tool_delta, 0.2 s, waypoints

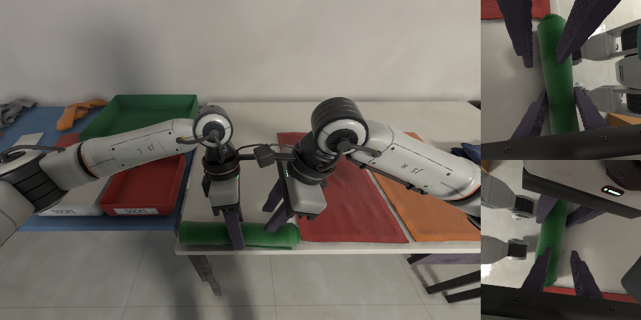R 67 404 212, -24 97 0, 0 0 100, 37. L -5 436 190, 16 94 -30, 1 -31 -95, 50. Base. Head 0 46. Camera 1284, 0 72 70, 100 0 0

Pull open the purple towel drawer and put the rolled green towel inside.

R500500500 L500500501500500500492 B500500500 E500500
